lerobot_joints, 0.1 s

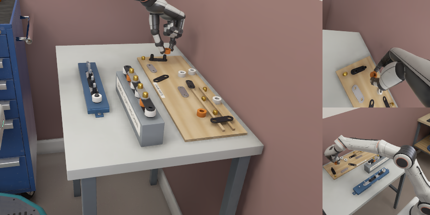R joints -20 29 73 -24 45 -15, 779 238 930, 11 -21 -97, 90 43 1, 11, tips 21 45 176, 22 89 178, 10 64 89, -14 61 79, -31 59 72. Torso joints 364. Base. Camera 373 -928 1392, 28 81 -51, 96 -28 8
{"j1.pos": -20.4, "j2.pos": 29.4, "j3.pos": 73.5, "j4.pos": -24.0, "j5.pos": 45.0, "j6.pos": -14.7, "grip.pos": 8, "thumb_x.pos": 21.3, "thumb_y.pos": 44.7, "thumb_z.pos": 176.3, "index_x.pos": 21.6, "index_y.pos": 89.3, "index_z.pos": 177.8, "middle_x.pos": 9.6, "middle_y.pos": 63.8, "middle_z.pos": 89.1, "ring_x.pos": -14.2, "ring_y.pos": 61.1, "ring_z.pos": 79.4, "little_x.pos": -31.1, "little_y.pos": 59.1, "little_z.pos": 71.7, "t1.pos": 363.6, "forward.pos": 0.0, "left.pos": 0.0, "turn_left.pos": 0.0}

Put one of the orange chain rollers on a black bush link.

{"j1.pos": -19.6, "j2.pos": 19.3, "j3.pos": 85.5, "j4.pos": -27.6, "j5.pos": 44.4, "j6.pos": -8.3, "grip.pos": 0, "thumb_x.pos": 21.5, "thumb_y.pos": 54.4, "thumb_z.pos": 173.8, "index_x.pos": 22.8, "index_y.pos": 79.5, "index_z.pos": 175.1, "middle_x.pos": 9.5, "middle_y.pos": 63.1, "middle_z.pos": 89.0, "ring_x.pos": -14.4, "ring_y.pos": 61.5, "ring_z.pos": 79.1, "little_x.pos": -30.4, "little_y.pos": 59.1, "little_z.pos": 71.7, "t1.pos": 363.5, "forward.pos": 0.1, "left.pos": 0.1, "turn_left.pos": 0.0}
